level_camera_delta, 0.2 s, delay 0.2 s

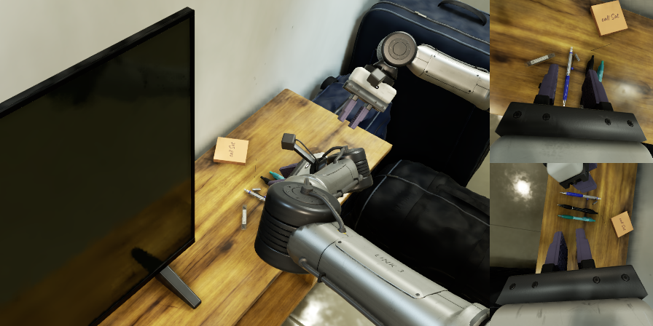R 273 780 871, -50 70 -50, -86 -36 36, 17. L 136 866 763, -63 67 39, 53 1 85, 38. Camera 958, 5 73 68, 100 -7 0

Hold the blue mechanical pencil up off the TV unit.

R500500500 L489549508499501498486
